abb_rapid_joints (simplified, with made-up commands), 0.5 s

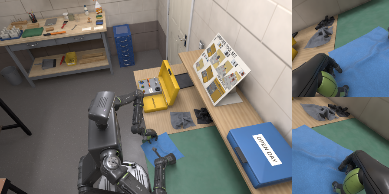R joints 66 49 -99 119 30 -47 76, 407 -90 14, -8 21 -97, 94 34 0, 20, tips 16 22 124, 16 70 125, 7 44 72, -9 40 64, -21 39 58. L joints 63 37 -109 134 11 -94 129, 336 91 15, 8 -21 -97, -94 -33 -1, 22, tips 16 -20 124, 16 -70 124, 6 -43 72, -10 -40 65, -21 -39 58. Torso joints 424. Base. Camera 207 -699 1397, 8 68 -73, 98 -18 -6
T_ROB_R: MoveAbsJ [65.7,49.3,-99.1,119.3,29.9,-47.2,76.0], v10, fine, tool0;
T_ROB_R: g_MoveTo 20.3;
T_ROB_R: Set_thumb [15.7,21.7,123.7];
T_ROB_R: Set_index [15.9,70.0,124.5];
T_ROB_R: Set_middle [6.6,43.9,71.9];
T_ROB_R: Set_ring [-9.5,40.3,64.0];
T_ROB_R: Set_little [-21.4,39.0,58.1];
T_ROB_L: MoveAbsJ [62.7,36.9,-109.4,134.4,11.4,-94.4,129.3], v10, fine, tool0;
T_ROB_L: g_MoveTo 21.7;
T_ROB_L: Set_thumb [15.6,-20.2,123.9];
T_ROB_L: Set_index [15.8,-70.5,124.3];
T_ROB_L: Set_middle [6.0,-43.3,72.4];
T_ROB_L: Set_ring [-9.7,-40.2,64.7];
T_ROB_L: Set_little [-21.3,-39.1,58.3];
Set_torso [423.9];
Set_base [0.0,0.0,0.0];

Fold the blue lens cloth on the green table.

T_ROB_R: MoveAbsJ [65.5,49.2,-99.1,119.3,29.7,-47.2,76.1], v10, fine, tool0;
T_ROB_R: g_MoveTo 8.3;
T_ROB_R: Set_thumb [15.3,30.5,123.5];
T_ROB_R: Set_index [15.3,63.1,124.3];
T_ROB_R: Set_middle [6.6,43.9,65.9];
T_ROB_R: Set_ring [-10.4,40.3,58.3];
T_ROB_R: Set_little [-20.8,39.8,53.4];
T_ROB_L: MoveAbsJ [62.6,36.8,-109.6,134.2,11.0,-94.5,129.3], v10, fine, tool0;
T_ROB_L: g_MoveTo 11.8;
T_ROB_L: Set_thumb [15.4,-27.3,123.5];
T_ROB_L: Set_index [15.6,-64.4,125.0];
T_ROB_L: Set_middle [6.1,-43.2,66.2];
T_ROB_L: Set_ring [-9.6,-40.2,60.5];
T_ROB_L: Set_little [-20.7,-39.9,53.6];
